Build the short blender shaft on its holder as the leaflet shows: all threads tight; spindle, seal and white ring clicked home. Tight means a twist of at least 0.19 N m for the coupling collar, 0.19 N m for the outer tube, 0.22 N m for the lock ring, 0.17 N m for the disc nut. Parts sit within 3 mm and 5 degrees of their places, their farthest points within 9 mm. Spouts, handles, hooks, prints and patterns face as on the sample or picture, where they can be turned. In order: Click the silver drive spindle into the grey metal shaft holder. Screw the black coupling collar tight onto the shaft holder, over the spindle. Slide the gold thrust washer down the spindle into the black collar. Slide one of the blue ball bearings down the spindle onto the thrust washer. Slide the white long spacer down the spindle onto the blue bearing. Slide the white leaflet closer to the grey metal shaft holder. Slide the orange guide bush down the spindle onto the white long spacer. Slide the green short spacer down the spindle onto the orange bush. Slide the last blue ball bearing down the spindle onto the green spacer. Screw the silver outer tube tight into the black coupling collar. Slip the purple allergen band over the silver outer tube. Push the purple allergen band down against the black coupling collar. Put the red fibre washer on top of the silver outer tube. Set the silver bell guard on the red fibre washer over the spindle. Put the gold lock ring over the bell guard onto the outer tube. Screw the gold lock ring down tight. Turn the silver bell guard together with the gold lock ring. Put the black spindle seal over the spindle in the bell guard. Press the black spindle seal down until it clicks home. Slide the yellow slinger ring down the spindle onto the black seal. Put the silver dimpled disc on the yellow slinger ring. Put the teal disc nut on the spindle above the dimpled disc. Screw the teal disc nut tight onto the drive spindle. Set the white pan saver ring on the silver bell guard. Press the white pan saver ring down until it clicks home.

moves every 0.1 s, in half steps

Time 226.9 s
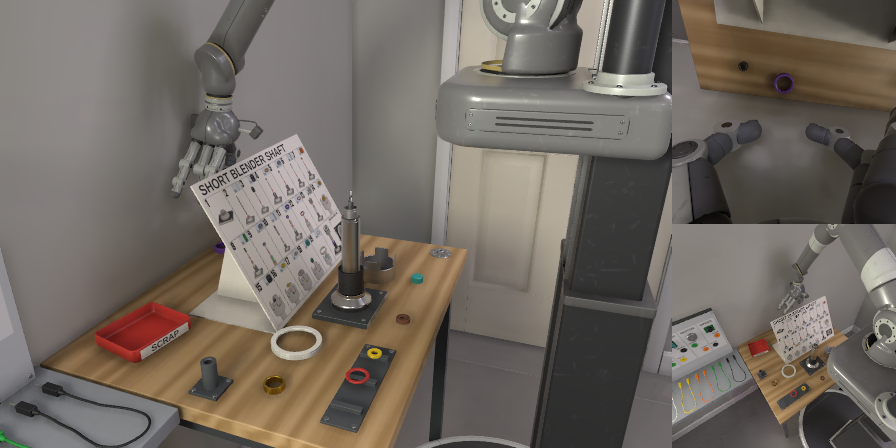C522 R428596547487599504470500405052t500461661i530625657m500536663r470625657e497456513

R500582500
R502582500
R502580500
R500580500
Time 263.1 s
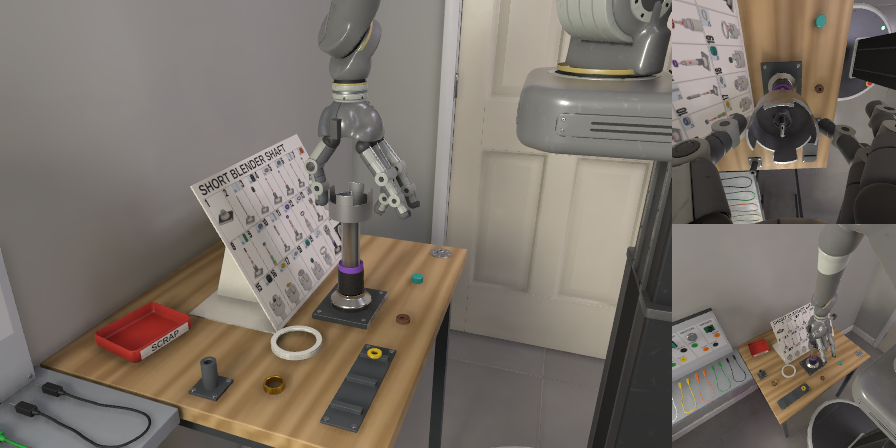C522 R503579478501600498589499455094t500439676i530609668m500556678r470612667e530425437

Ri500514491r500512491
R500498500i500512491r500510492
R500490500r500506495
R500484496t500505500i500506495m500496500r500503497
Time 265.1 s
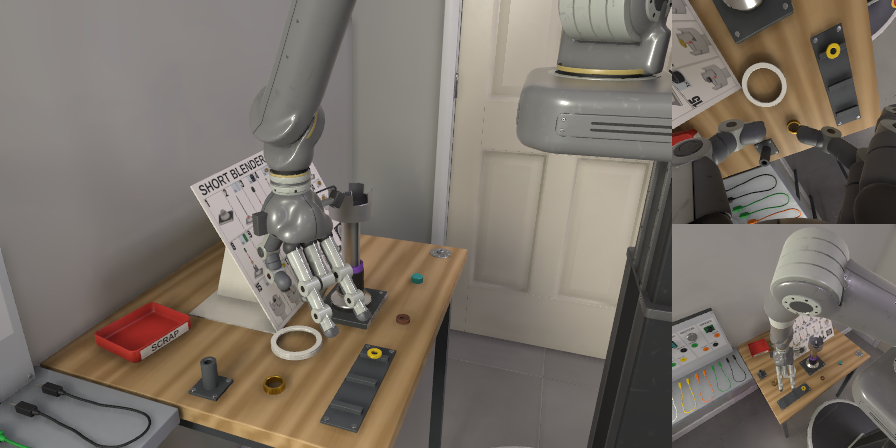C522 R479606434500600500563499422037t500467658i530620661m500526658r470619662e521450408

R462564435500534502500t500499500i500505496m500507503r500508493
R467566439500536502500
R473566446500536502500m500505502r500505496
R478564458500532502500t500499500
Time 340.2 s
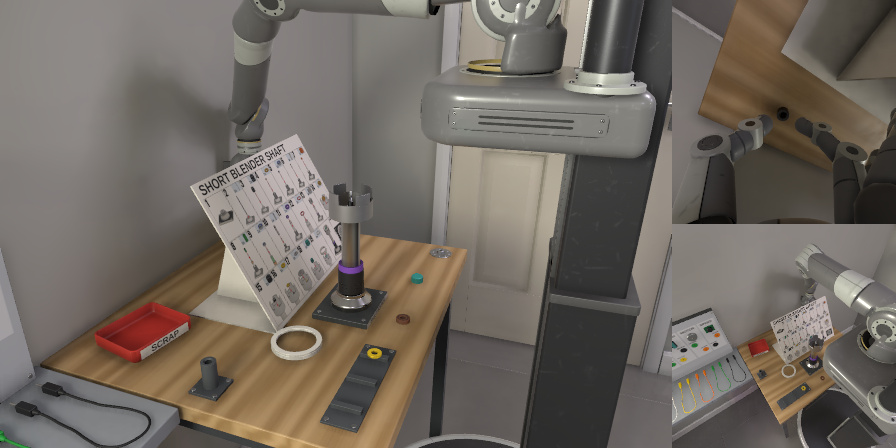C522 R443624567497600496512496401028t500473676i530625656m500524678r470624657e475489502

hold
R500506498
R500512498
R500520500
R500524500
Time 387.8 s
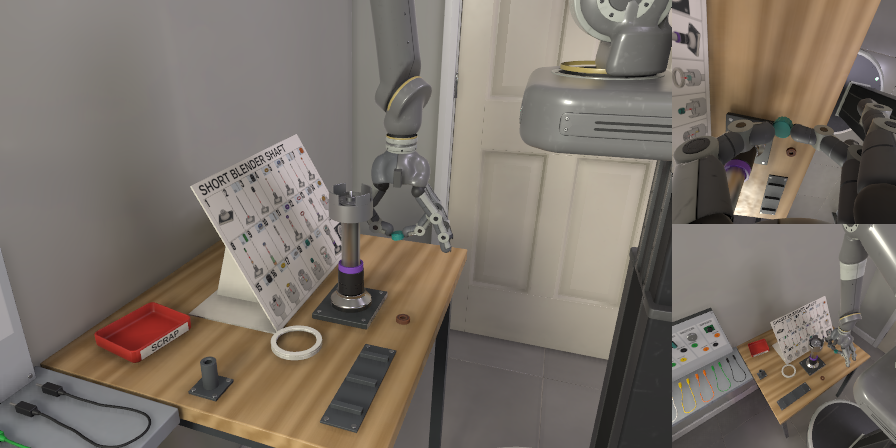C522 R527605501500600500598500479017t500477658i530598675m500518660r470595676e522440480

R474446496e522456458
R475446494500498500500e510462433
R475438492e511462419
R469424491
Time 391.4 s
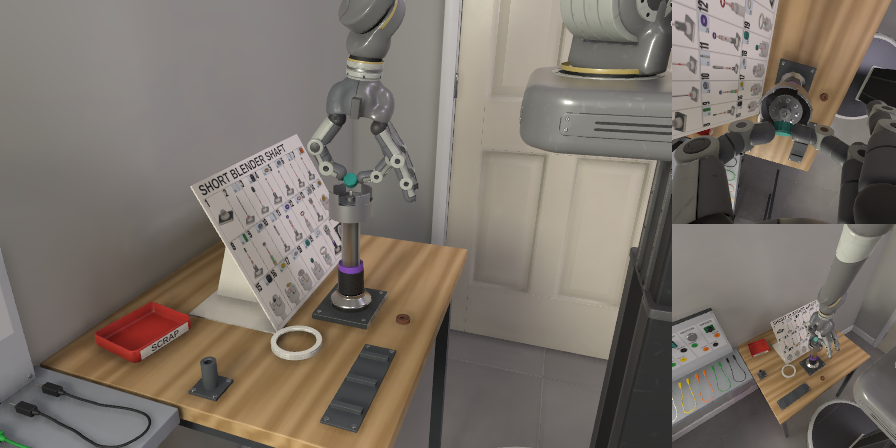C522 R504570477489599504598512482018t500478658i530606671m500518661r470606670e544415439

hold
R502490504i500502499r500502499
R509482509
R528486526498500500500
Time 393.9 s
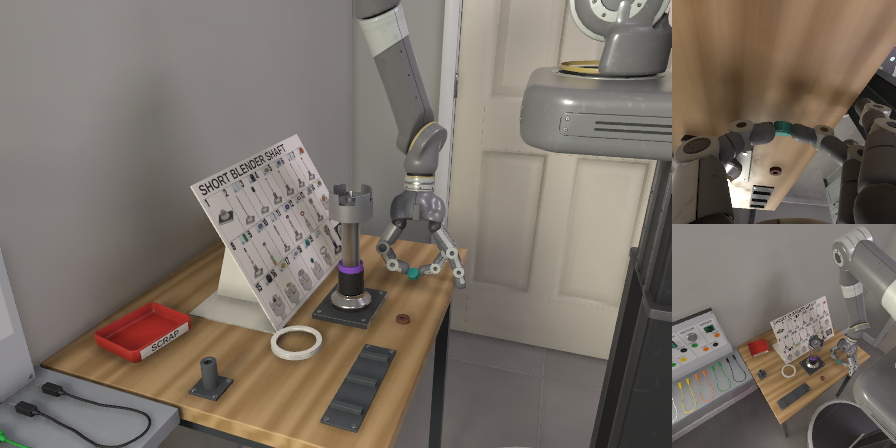C522 R537630502495597477598500480018t500478658i530595676m500518661r470595676e513470496

R500508498
R500510498
R500510500t500503499i500499500m500495497
Rt500501500i500499500m500498499
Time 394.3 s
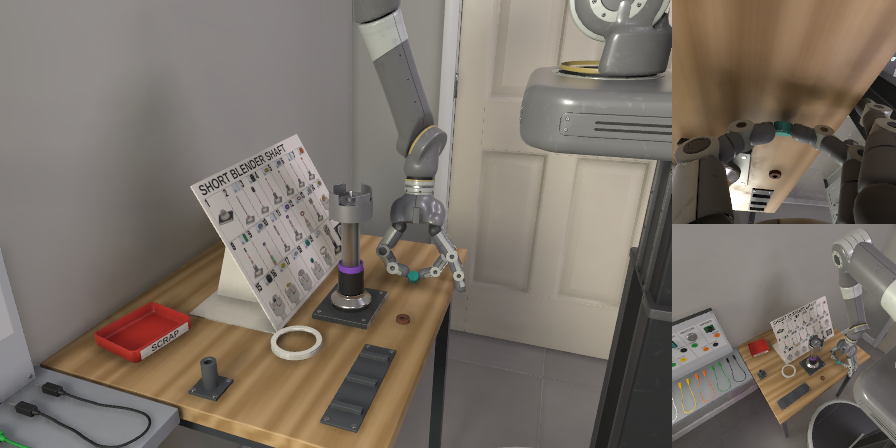C522 R537632502495597477598500480018t500478658i530596676m500518661r470595676e513472497

R500502500t500499500m500501500
Rt500498500m500502500
Rt500496500i500499501m500504500
R500494500506500499500t500495500m500505500
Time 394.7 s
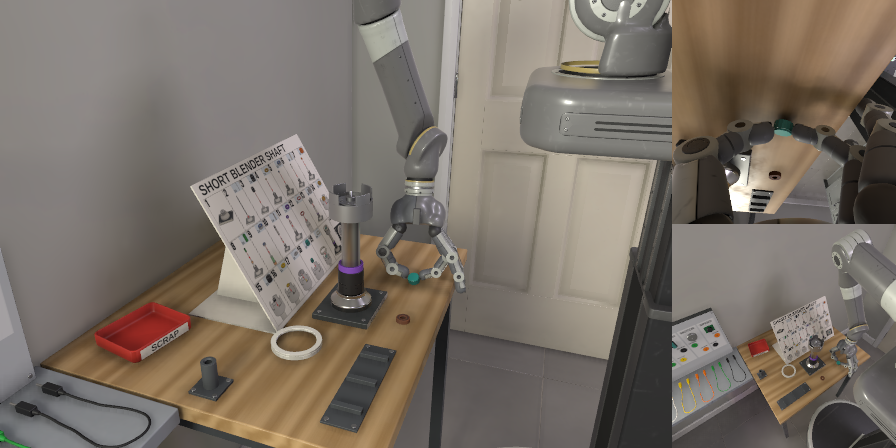C522 R537632502495597477598500480021t500476658i530596675m500520661r470595676e513472497

R500488500514500497500t500495500i500507496m500507500r500514493
R500482498522500496500i500514492r500520489
R504478496528500494500i500518489m500503499r500517490
R504480498526500494500i500516490r500515489
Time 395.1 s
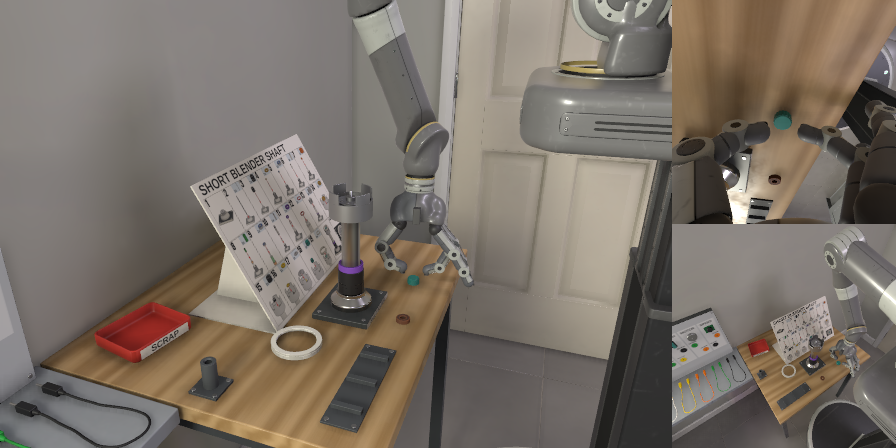C522 R537628502498600491598500480032t500472658i530608669m500526661r470611667e508468485

R502486500518500496500i500512491r500512491
R502492502510500497500i500509493
Ri500507495r500506496
hold
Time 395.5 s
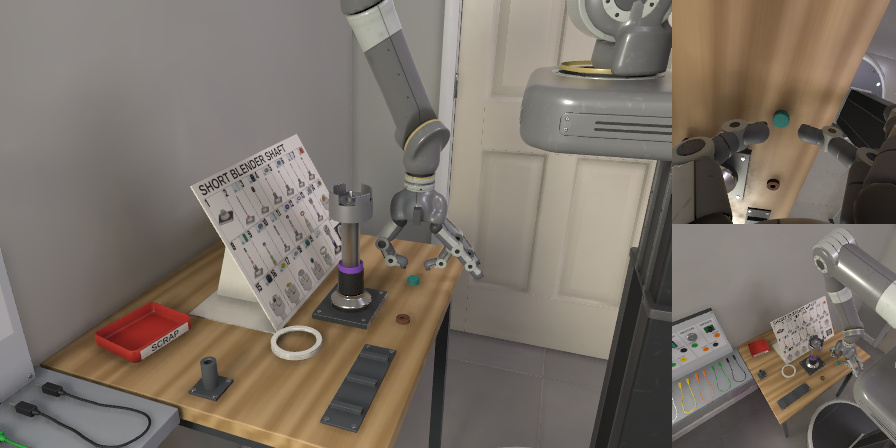C522 R538626503500600500598500480033t500471658i530621659m500527660r470624658e506468476

Ri500503498
R498502498i500501499
R498506498r500502498
R498512496
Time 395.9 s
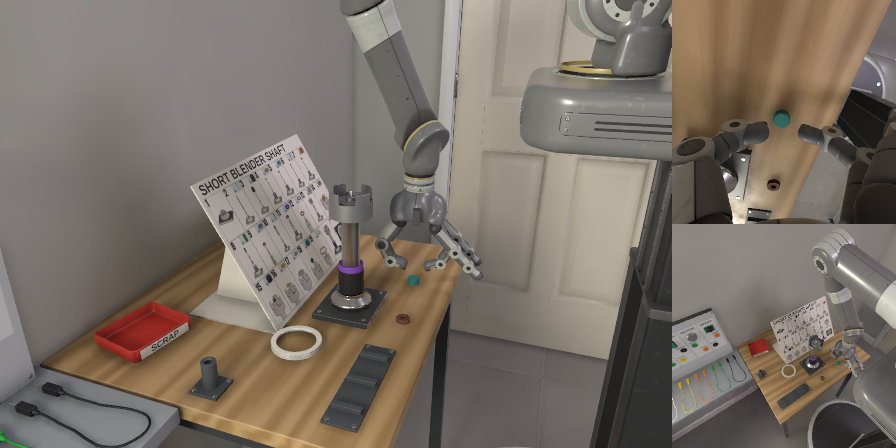C522 R538627502500600500598500480033t500471658i530624658m500527660r470623659e505468476

R498520496
R498524498
R498520500500498502500
R502514500
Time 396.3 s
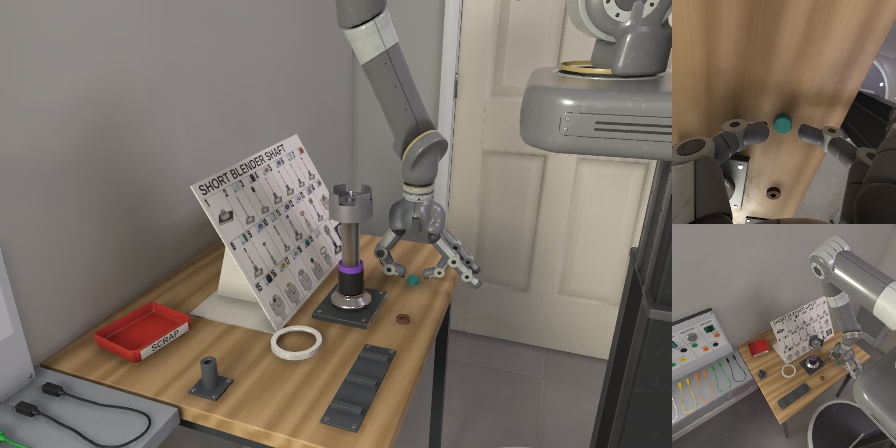C522 R537632502500600500598500481033t500471658i530624657m500527660r470623659e504473475

R502506500500500500500
hold
hold
Rt500504500m500496500r500502498
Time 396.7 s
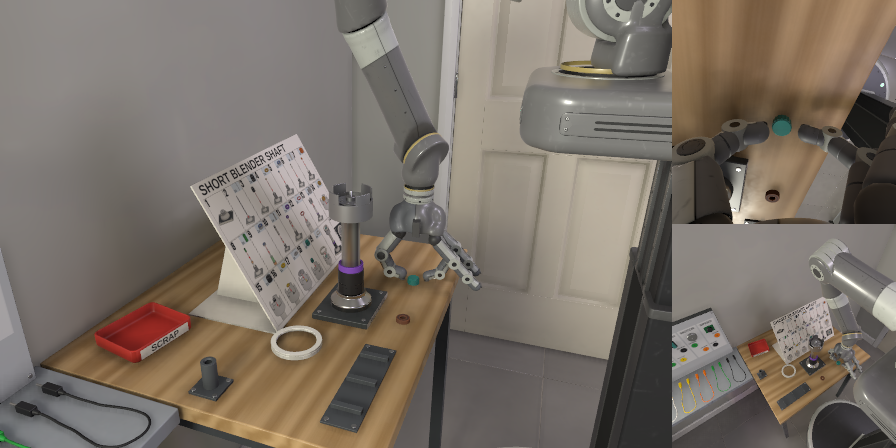C522 R537632502500600500598500481033t500471658i530624657m500527660r470623659e503474475

Rt500505500m500495500
Rt500505500m500495500
Rt500504500m500495500
Rt500503500m500495500
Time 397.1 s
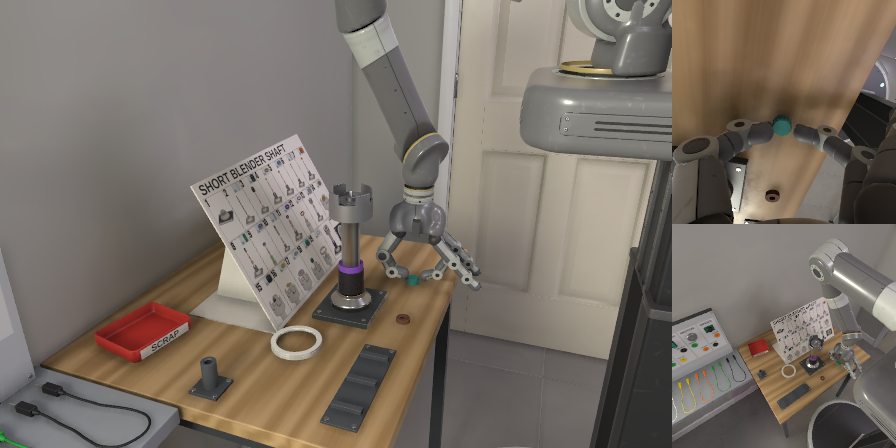C522 R537632502500600500598500481022t500476658i530624657m500521660r470622659e503474475

Rt500503500m500495500
Rt500503500m500495500
Rt500504499m500495500
Rt500500499m500498499
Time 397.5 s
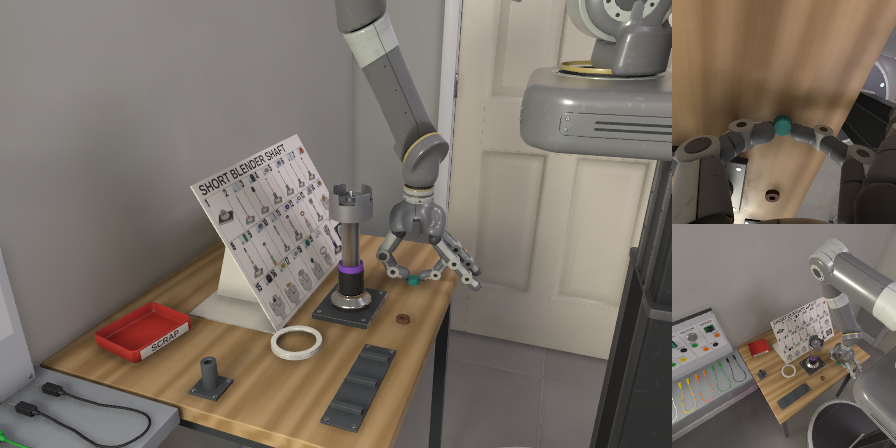C522 R537632502500600500598500481017t500478659i530624657m500517661r470622659e503474475

Rt500502498i500495504m500495497r500499500
Rt500503497i500493506m500494496r500495504
Rt500505498i500492506m500493497r500492506
Ri500492506r500493505
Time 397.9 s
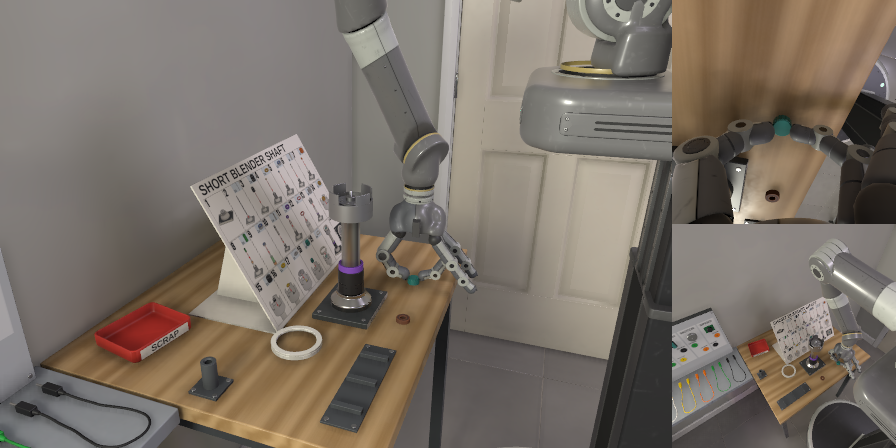C522 R537632502500600500598500481017t500477658i530617663m500517660r470612668e503474475

Rt500505498i500492506r500496503
Ri500492505r500499501
R500498500i500492505
R500488500i500492505
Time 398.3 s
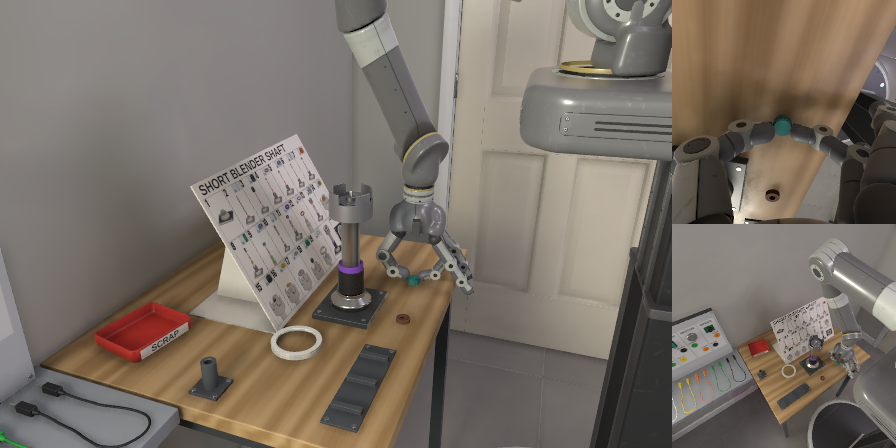C522 R537632502500600500598500481017t500477658i530608669m500517661r470608670e503474475

R498474500i500492505
R494452499i500492505r500499500
R488432497i500492504e530416501
R482416496
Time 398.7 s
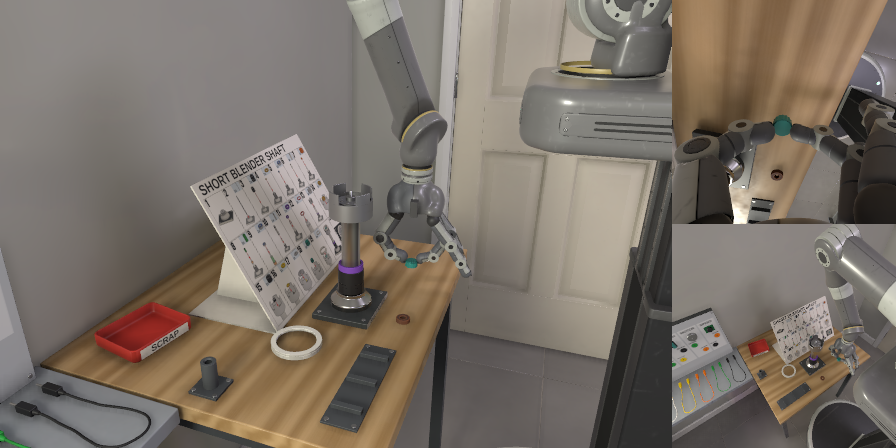C522 R535620501500600500598500481017t500477658i530598675m500517661r470607671e507462475

R478410496i500496502r500495503
R477414494i500497501r500493504
R479420494
R478424496e556420479
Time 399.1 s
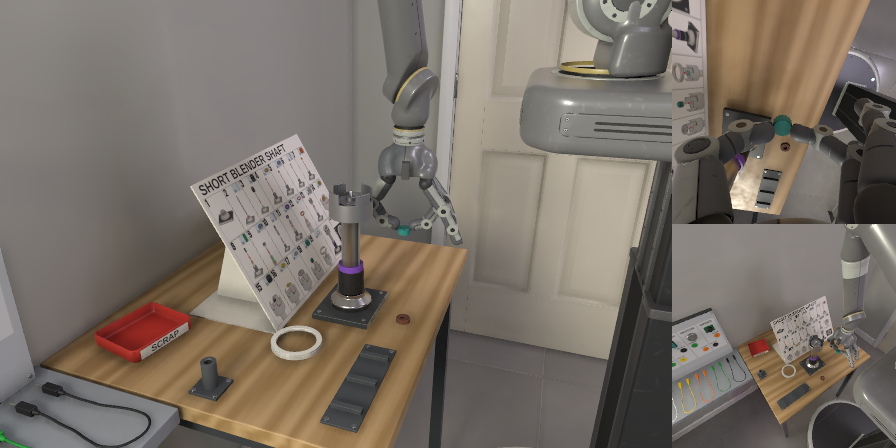C522 R530601500499600500598501481017t500477658i530594676m500517661r470601674e521438475

R476424496e537438443
R473424486m500493496r500498501e533444423
R468420481500500500500e536448411
R464416477
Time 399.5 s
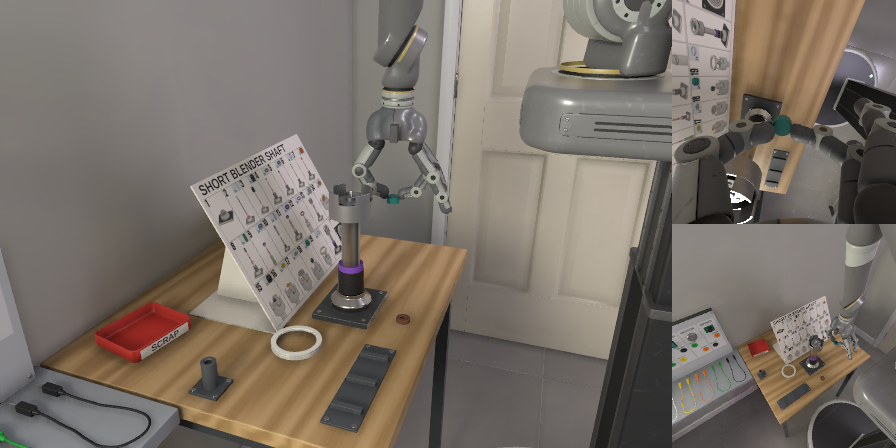C522 R524583497499600500598501481017t500477658i530594676m500517660r470599675e530425460

R457420470
R450428460
R444444453
R443464447
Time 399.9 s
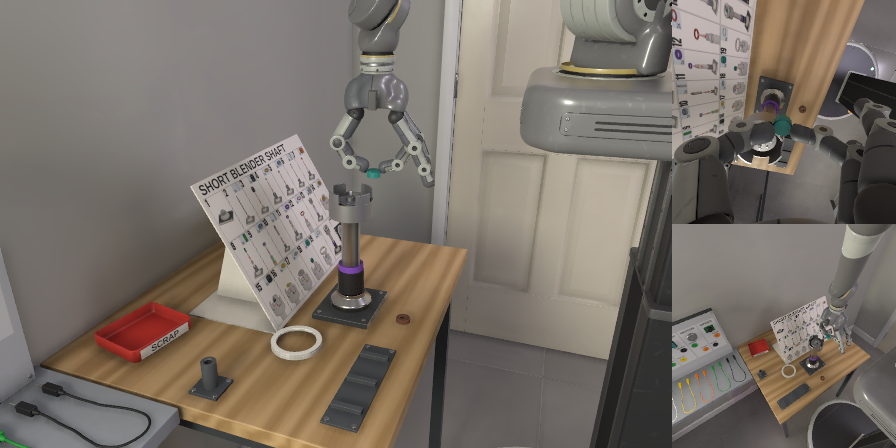C522 R513568488499600500598501481017t500477659i530594676m500517660r470599675e540417442

R443486445
R447504448
R465514465
R484516483
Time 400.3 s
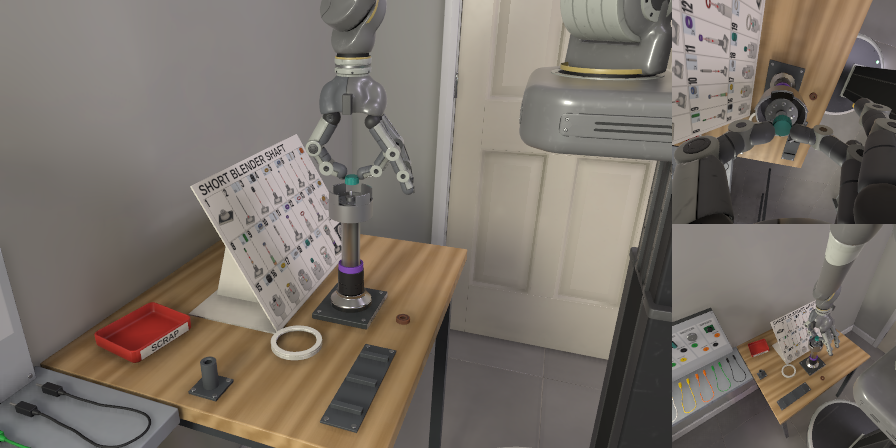C522 R504569478500600501598500481017t500477659i530594676m500517660r470599675e539419433

R495510494
hold
hold
hold
R500504502
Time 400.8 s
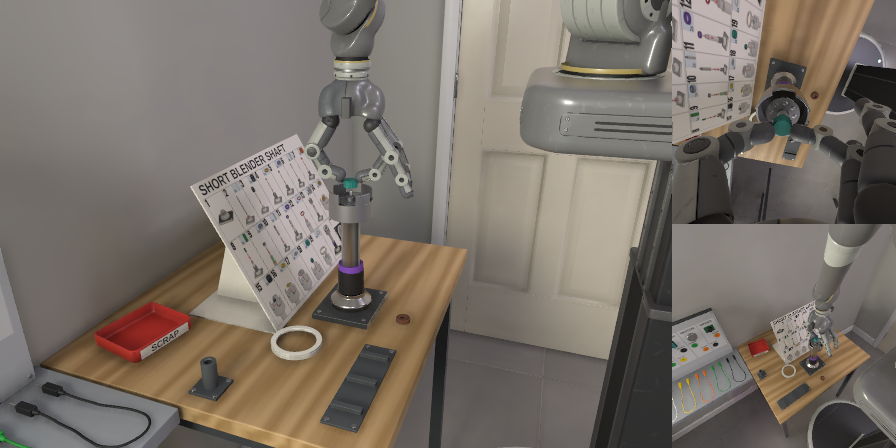C522 R504570478499600500598501481017t500477659i530594676m500517660r470599675e538420433

R500508502502500500500
R500510500
R500512498
R500512500
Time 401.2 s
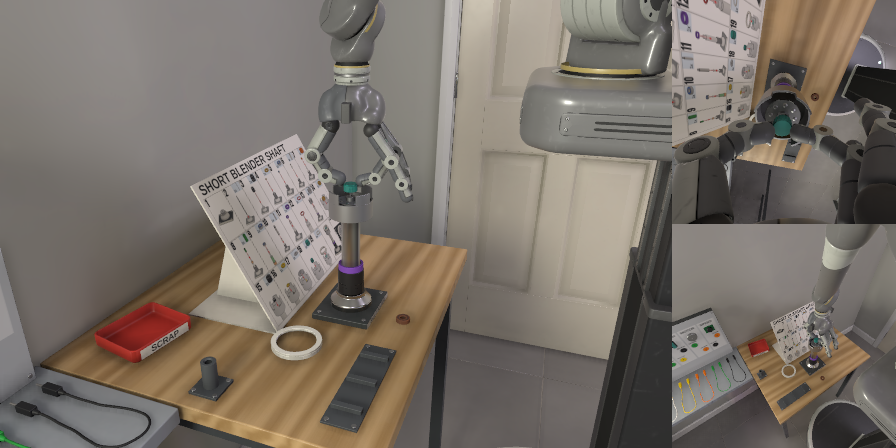C522 R504573478500600501598501481017t500477659i530594676m500517660r470599675e537421433

R500510502
hold
hold
hold
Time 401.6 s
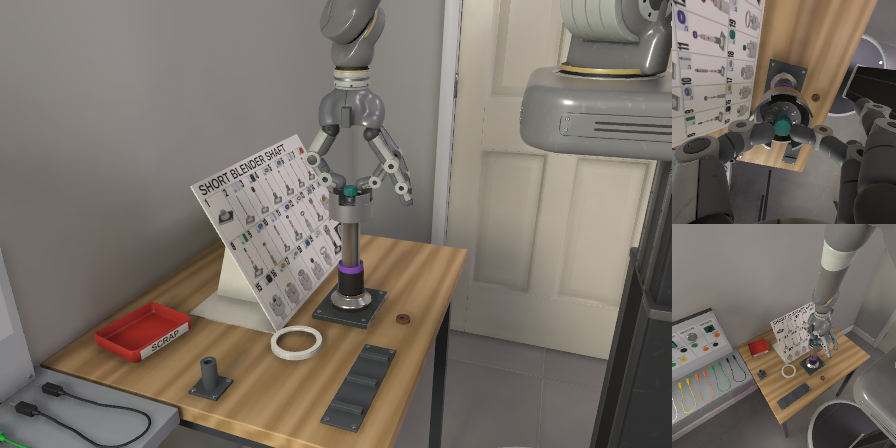C522 R504574478499600501598501481017t500477659i530594676m500517660r470600675e536422434

Rt500502499m500496498r500499500
Rt500500501m500499500r500501500
Rt500498500m500502500r500501500
Rt500497500m500503500
Rt500495500i500502499m500506500r500501499
Rt500494500i500515492m500509500r500511493
Rt500496499i500520489r500517489
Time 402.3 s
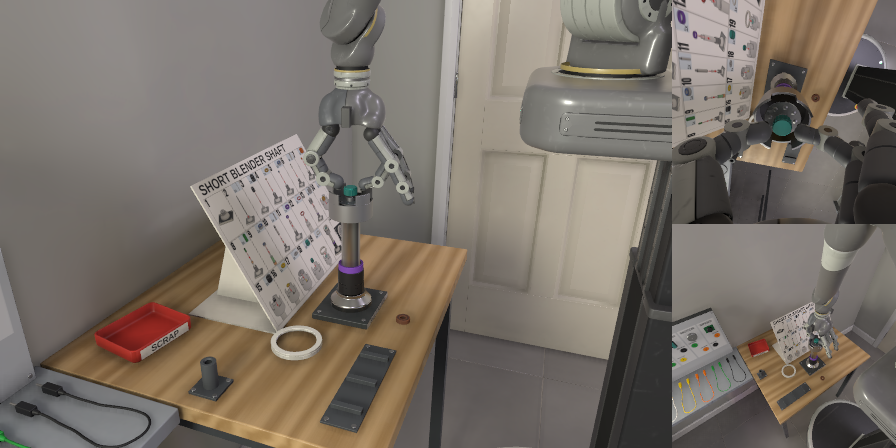C522 R504574478499600501598501481029t500472659i530602673m500524660r470605672e536422434

Ri500517490r500519487
Ri500514490r500513490
Ri500512491r500509492
hold
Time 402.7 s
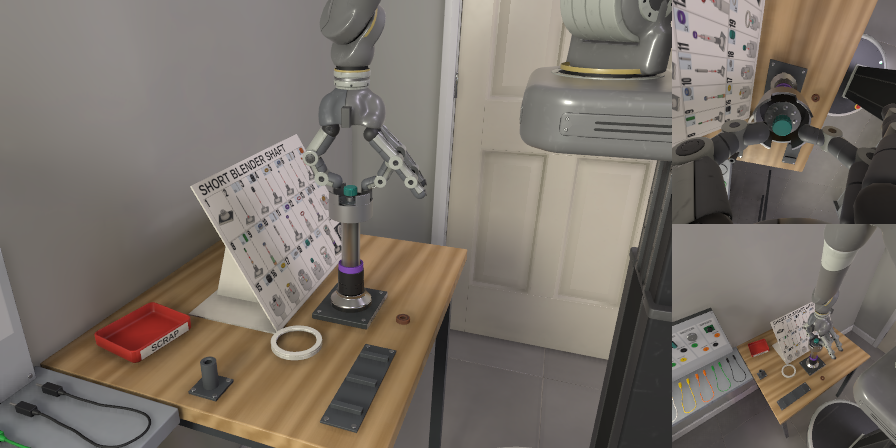C522 R504574478499600501598501481033t500471658i530621660m500527660r470621660e536422434

Ri500506495r500504497
R500496500
R500488500
R500476500
